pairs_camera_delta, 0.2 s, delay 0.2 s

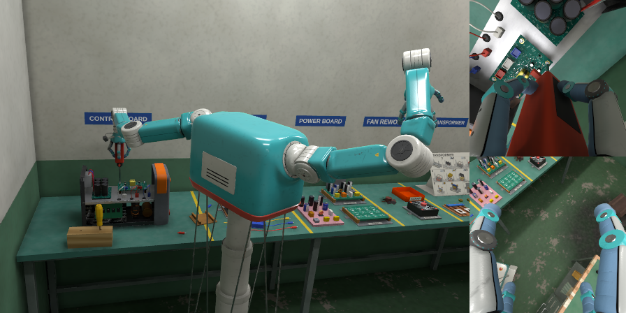R 602 -148 1269, 39 57 72, 30 66 -69, 126, tips 0 -73 123, 72 0 123, 0 72 123, -72 0 123. L -590 -5 2002, -9 95 31, -97 -2 -22, 35, tips 0 24 122, 24 0 122, 0 -25 122, -25 0 123. Base. Camera 1011, 8 -94 -32

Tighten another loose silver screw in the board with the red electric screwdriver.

R: position x=+1 y=+0 z=+0 middle middle_x=+0 middle_y=+0 middle_z=+0 ring ring_x=+0 ring_y=+0 ring_z=+0 | L: position x=-1 y=+10 z=+3 rotation rx=+0.0 ry=+0.0 rz=+0.1 grip=-15 thumb thumb_x=+0 thumb_y=-32 thumb_z=-21 index index_x=-43 index_y=+1 index_z=-34 middle middle_x=+0 middle_y=+42 middle_z=-33 ring ring_x=+44 ring_y=+0 ring_z=-36 | base forward=+0 left=+0 turn_left=+0.0
